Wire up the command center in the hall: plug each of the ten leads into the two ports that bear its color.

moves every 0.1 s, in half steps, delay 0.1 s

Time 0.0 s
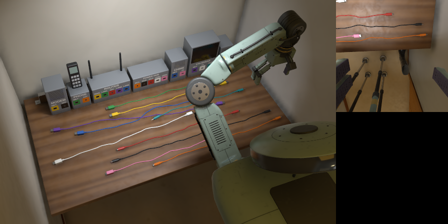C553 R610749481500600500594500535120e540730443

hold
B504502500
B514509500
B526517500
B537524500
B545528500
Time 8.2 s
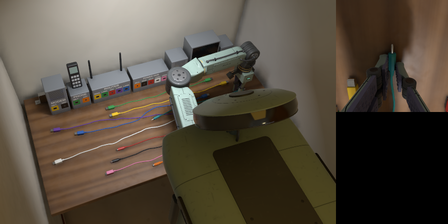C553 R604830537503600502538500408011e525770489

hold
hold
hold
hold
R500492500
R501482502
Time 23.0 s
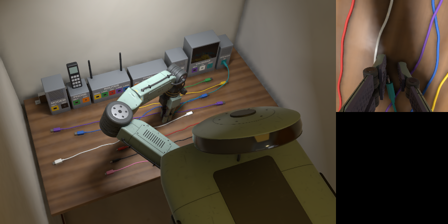C553 R516830492487599490442500581018e472750427

R500500500500500500481
hold
hold
hold
hold
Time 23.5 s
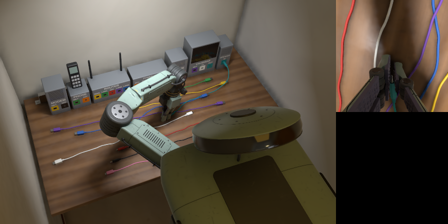C553 R516830492487599490442500581000e472750427

hold
hold
hold
R500500500500500500519
hold
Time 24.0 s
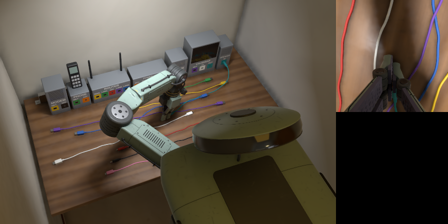C553 R516830492487599490442500581000e472750427

hold
hold
hold
hold
R500498500
R500494500
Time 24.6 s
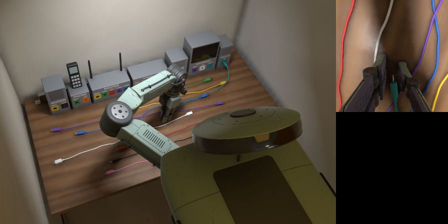C553 R516830492487599490442500581019e472750427

R500486500
R500476500
R500468500500500500540
R500464500500500500540e506476493
R500462500500500500540
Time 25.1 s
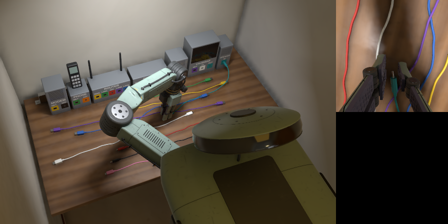C553 R516824492487599490442500581021e473746425

R501462502500500500540
R500466500500500500540
R500472500500500500538
R500478500
R500486500
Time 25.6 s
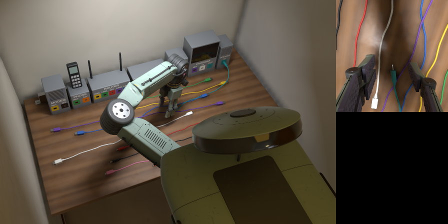C553 R516814492487599491442500581062e473742424

R500492500
hold
hold
hold
R500494500500500500466
R501488504
